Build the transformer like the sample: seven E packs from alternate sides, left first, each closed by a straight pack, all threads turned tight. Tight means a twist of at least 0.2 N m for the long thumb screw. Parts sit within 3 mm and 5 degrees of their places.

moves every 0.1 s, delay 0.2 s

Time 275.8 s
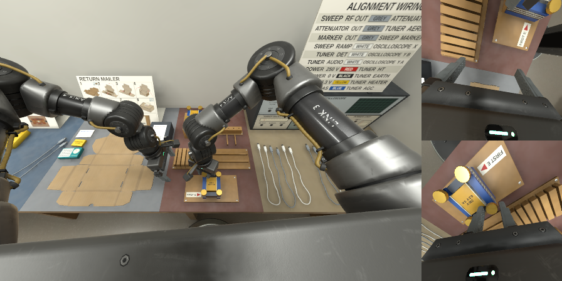C554 R496652314500600500402500520034e540544334 L459643319521598500499500400110e392543317 E496554

R500500500500439500500
R500500500500440500500e498498499
R500500500501440500500e502502501
R500500499500439500500
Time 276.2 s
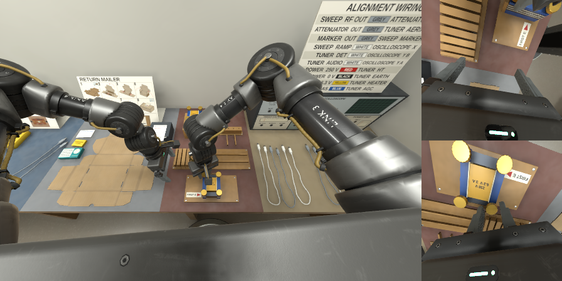C554 R495652314500600500423500436034e539544334 L459644319521598500499500400110e392543317 E496554

R501499500500440500500e500498500
R501500500500440500500e500499500
R500500500500439500500
R500500500500439500500e502501501
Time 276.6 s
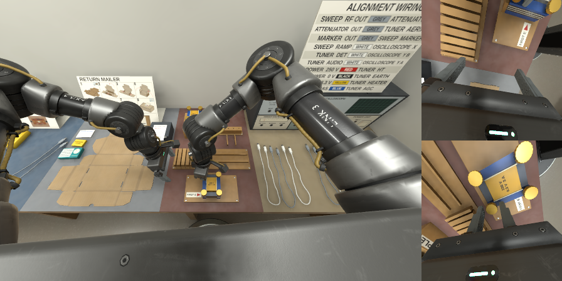C554 R496652314500600500500500400034e539544334 L459644319521598500499500400110e392543317 E496554

R499500500500439500500
R500500500500440500500e500501500
R500500500500440500500e502501501
R500500500500439500500
